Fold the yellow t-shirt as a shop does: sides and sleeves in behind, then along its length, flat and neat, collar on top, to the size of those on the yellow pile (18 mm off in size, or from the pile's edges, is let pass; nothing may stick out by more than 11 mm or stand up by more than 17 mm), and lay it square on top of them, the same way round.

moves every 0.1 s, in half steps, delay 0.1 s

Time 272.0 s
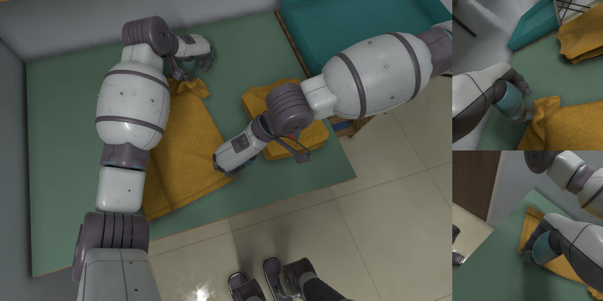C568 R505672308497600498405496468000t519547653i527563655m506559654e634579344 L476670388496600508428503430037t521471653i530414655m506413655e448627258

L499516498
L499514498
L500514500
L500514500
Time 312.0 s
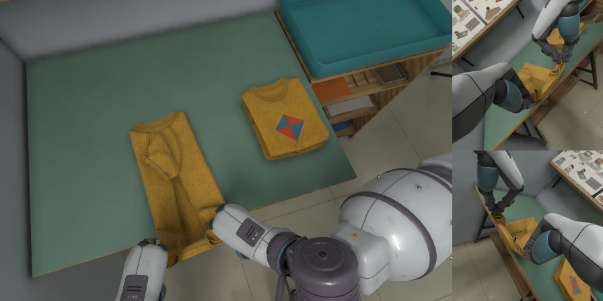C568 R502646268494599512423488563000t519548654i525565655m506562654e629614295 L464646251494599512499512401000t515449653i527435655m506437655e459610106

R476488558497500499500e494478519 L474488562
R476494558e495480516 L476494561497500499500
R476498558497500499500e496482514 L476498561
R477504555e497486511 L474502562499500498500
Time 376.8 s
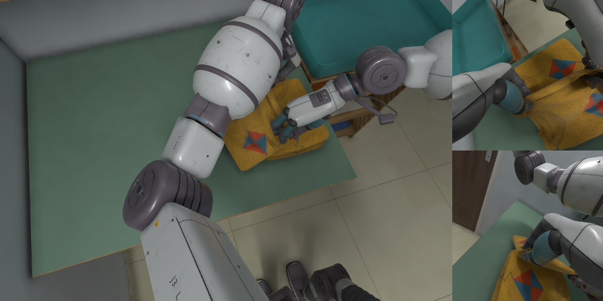C568 R541655327474596492406473478000t521547653i529566655m506565655e685580326 L527655369456589485419454464000t522453654i530432655m506435655e475612274

R531506511498500505500 L531504511499500503500
R532504513498500505500 L532504513
R531506511 L532504513501500502500
R532508513497500504500 L531506511499500503500
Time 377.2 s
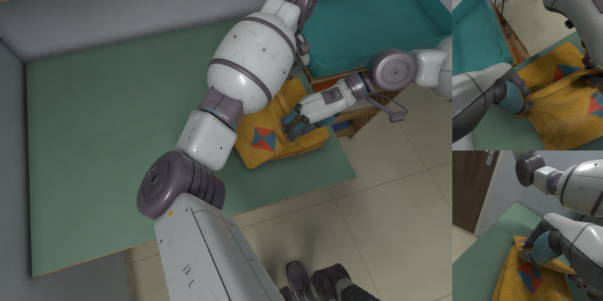C568 R548657330470595490407469478000t521547653i529566655m506565655e692581321 L534657371454588484420452464000t522453654i530432655m506435655e482611279

R531508511498500505500e525498482 L528506510499500503500
R530508509498500505500 L530508509
R528508510 L527508508501500502500
R525508509497500504500 L525508509499500503500
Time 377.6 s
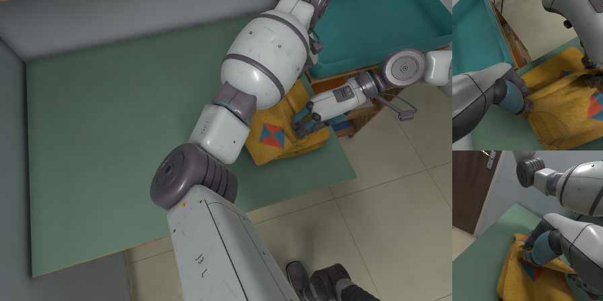C568 R554658332467594489409466478000t521547653i529566655m506565655e696581318 L540658373453587484421450464000t522453654i530432655m506435655e486611281

R523508508 L523508508
R522510507499500503500 L520508508501502502500
R516508505499500503500 L516506505
R508504502 L511502503500500500500
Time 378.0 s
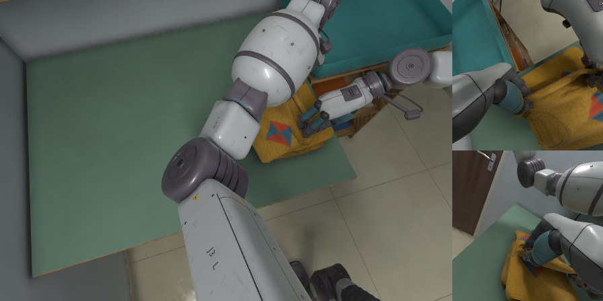C568 R559660333465593488410463479000t521547653i529566655m506565655e700582314 L545660375451586484422449465000t522453654i530432655m506435655e491610284

hold
R500500500 L498500501
hold
hold
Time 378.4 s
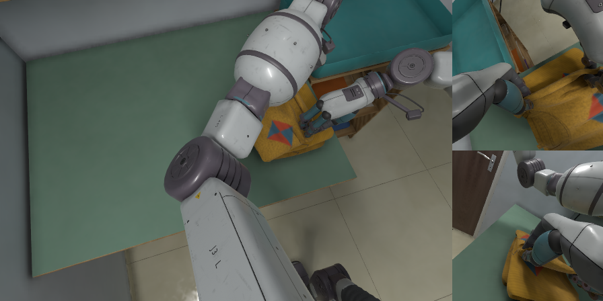C568 R559660333465593488410463479000t521547653i529566655m506565655e700582313 L545660375452586484422449465000t522453654i530432655m506435655e491610284

hold
R503502501 L504500500
R504502503 L508502502
R505502502500502500500 L511504503498502501500
R508504502 L512502505
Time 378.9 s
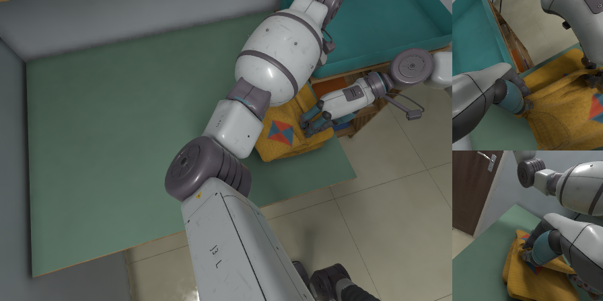C568 R559660333465593488410463479000t521547653i529566655m506565655e700582313 L546660375452586484421449465000t522453654i530432655m506435655e493610285

R509504504500502500500 L514502506
R509504504 L517504507
R512504505499502498500 L519504506498502501500
R512506505 L519504506
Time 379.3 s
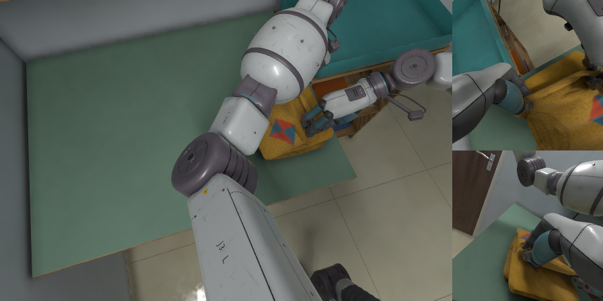C568 R561661334464593488409463480000t521547653i529566655m506565655e701582312 L549661376451586483421449466000t522453654i530432655m506435655e495610286

R512506505500502500500 L520504508500502500500
R511506503 L518504508500502500500
R511506503497502499500 L517504507498502501500
R509506504497504499500 L517504507
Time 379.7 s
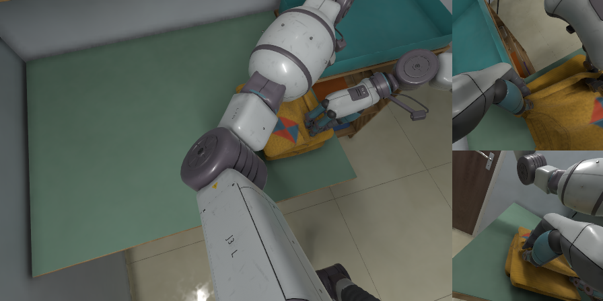C568 R563662335464593488409463482000t521547653i529566655m506565655e703582311 L553662378450585483421448468000t522453654i530432655m506435655e500608288

R509506504 L516504505500502500500
R509506504 L514502504500502500500
R508506502 L512502505e503488510
R505504502 L509504504e498484513
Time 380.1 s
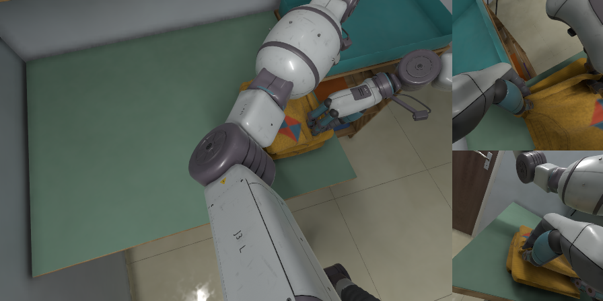C568 R565662336464593488409463484000t521547653i529567655m506565655e704582310 L557663379450585483421447469000t522453654i530432655m506435655e502607290

R504504503
hold
hold
hold
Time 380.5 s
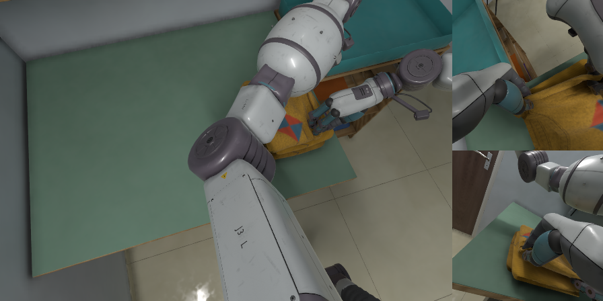C568 R566662336464593488409463483000t521547653i529567655m506565655e704581310 L557663379450585484421447469000t522453654i530432655m506435655e502606291

hold
L501500502
hold
L501500502498500501500
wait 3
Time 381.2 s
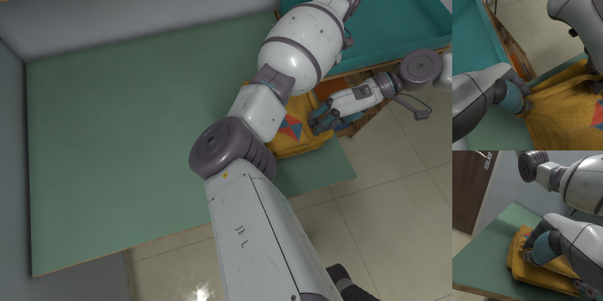C568 R566662336464593488409463483000t521547653i529567655m506565655e704581310 L557663379450585483421447470000t522453654i530432655m506435655e502605291

hold
hold
L501500502
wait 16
R503504501501500497500 L500500500502500495500
R503502501503500494500 L500498500504500491500
R503502501504500491500 L498498501503500489500
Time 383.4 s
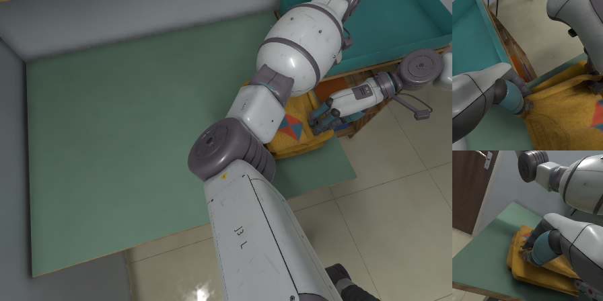C568 R566662336466593489408464483000t521547653i529567655m506565655e704581310 L558663379453587484419450469000t522453654i530432655m506435655e501607290

R505502502503498489500e496478518 L498498501504500486500
R507502501502498487500 L497498499505500484500
R507502501504498486500 L497500499506500481500
R506502499506496486500 L497498499508500480500
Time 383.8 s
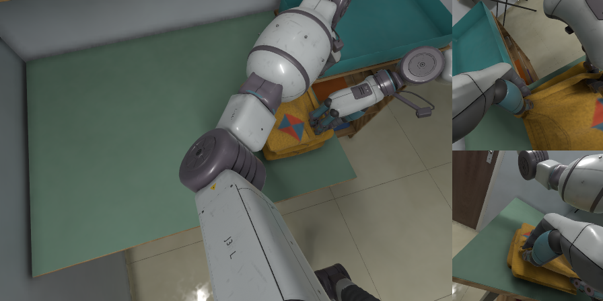C568 R567662336473596491406472481000t521547653i529566655m506565655e703576313 L558663379463592488414461467000t522453654i530432655m506435655e497610286

R507502501506496486500 L497500499508500480500
R505504502506498486500 L499500498507500478500
R504504500506498486500 L497502499505500479500
R504504500504496486500 L497502499506500481500
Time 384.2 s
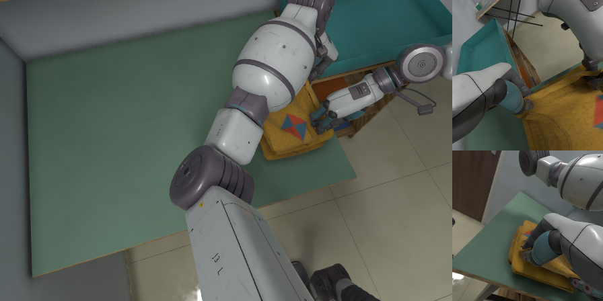C568 R568662336483598495404482478000t521547653i529566655m506565655e702573316 L558662379478597492409477466000t522453654i530432655m506435655e493615280

R505506502504496486500 L497502499507500483500
R504508500504496486500 L497504499507500483500
R504508500504498486500 L499504498505500484500
R504510500503498489500 L498504501504500486500
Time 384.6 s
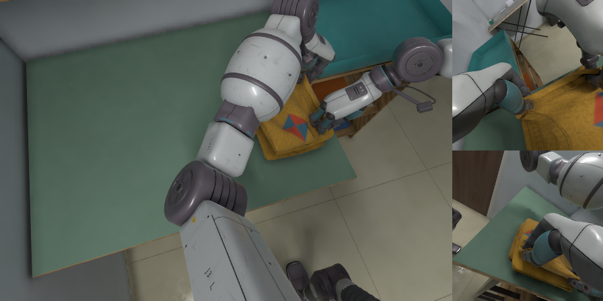C568 R569662337491600497403491476000t521547653i529566655m506565655e699572319 L557663379490599497407490465000t522453654i530432655m506435655e490619275

R504510500502498492500 L500504500503500489500
hold
L501502502
hold
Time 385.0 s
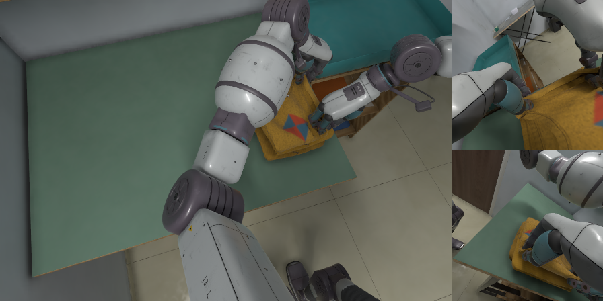C568 R569662337494600498403493475000t521547653i529566655m506565655e699572320 L557663379495600498407495465000t522453654i530432655m506435655e489620273

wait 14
R507510501t503525491i500484493m500492496 Lt502474490i499517493m500507496
R507508501t502511496i501496497m500502498 L503502501t501489495i500505497m500498498
R507506501t501493499i501512500m500512500 L504500503501500497500t500507499i501488501m500488500
R508504502t501485500i501511499m500518500 L505500502t500516500i501485499m500482500
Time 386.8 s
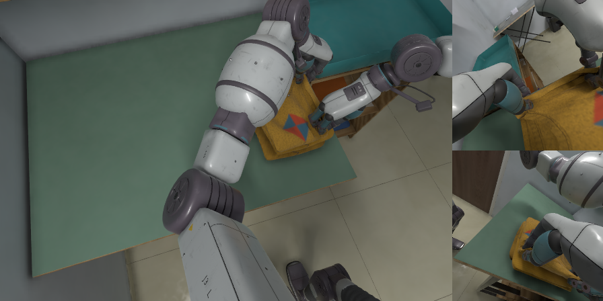C568 R569662337494600498403493475000t521547653i529567655m506566655e699572320 L558663379495600498407495465000t522453654i529431655m505434655e489620273

R505502502t500482500i500517500m500516500 L505500502t500518501i500485499m500484500
R503500501i500515500m500514500 L504500503t499516500i500492499m500491500
R503498501t500496500i500513500m500509500 L504500503501500497500t500510500i500498500m500498500
R505498502t500501500m500506500 L505500502t500501500
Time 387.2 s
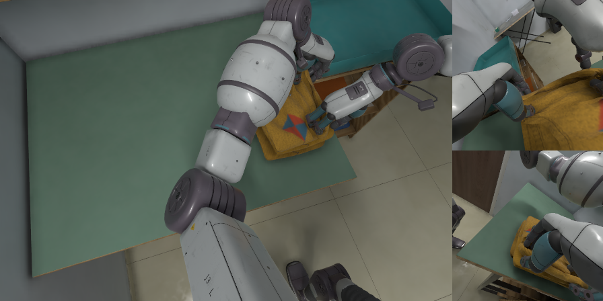C568 R571662337494600498403494475032t521531653i530584654m506584654e700571319 L559663379496600499406496465034t522469653i530415654m506415654e490620273

R505498502 L508500502t500497500
R505498502i500501501m500498501 L508500502t500494500
R508500502i500499501m500495501 L508500502501500497500t500492499i500503499m500502499
R508500502i500497501 L508500502t500491498i500504499m500503499
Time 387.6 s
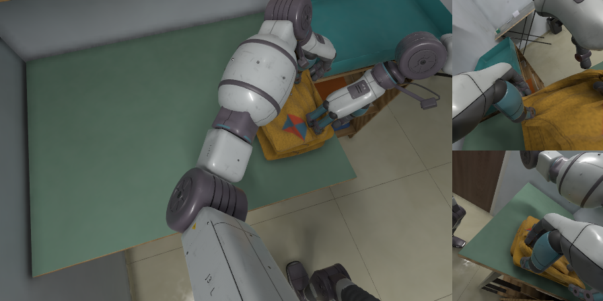C568 R572661338495600498403494475037t521532653i530590654m506589655e701570319 L560662380497600499406497465033t522469653i530416655m506416654e491620274

R508500502i500495500 L508502502t500494499
R508502502i500495500 L511500503t500500501i500500501m500500501
R511502503e503490501 L514500504t500502501
R512502505 L514502504i500500501m500499501
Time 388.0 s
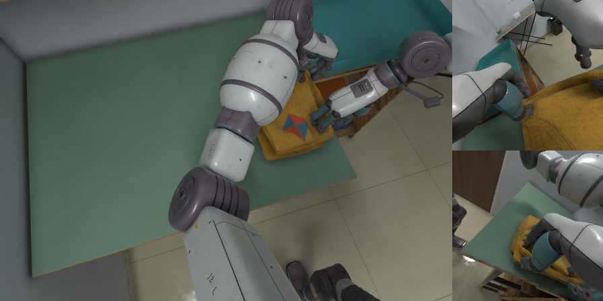C568 R574661338495600498403494475033t521532653i530586655m506585655e701570318 L562662380498600499406498465023t522463652i530419654m506420653e492620274

R512500505 L514502504t500503500i500499500m500496501
R511502503 L514502504t500504500i500498500m500494501
R511500503 L514502504m500493501
R511502503 L514502506m500493501
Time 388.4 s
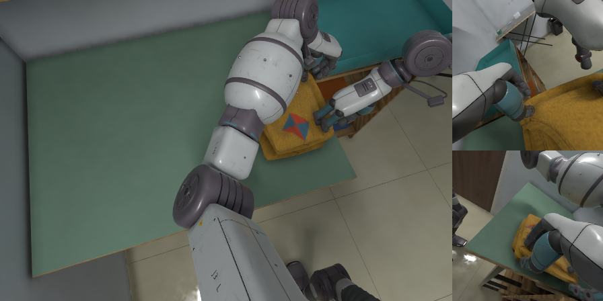C568 R576661339495600498403494475032t521532653i530584655m506585655e703568318 L565662381498600499406498465028t521467653i530417655m506419654e494620275

R511502503 L514500506
R511500503 L514500504m500495501
R506500503
hold
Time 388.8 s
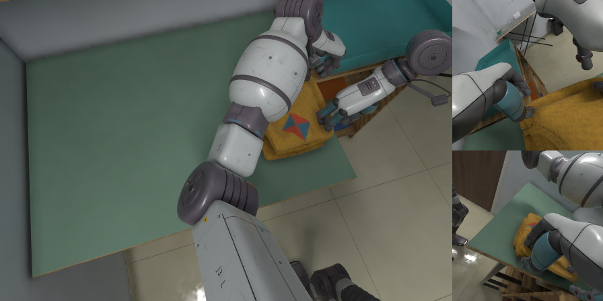C568 R578661340495600498403494475032t521532653i530584655m506585655e704568316 L567662382498600499406498465032t521468653i530416655m506416654e496619276

hold
hold
Lm499499500
L500498500m499500500
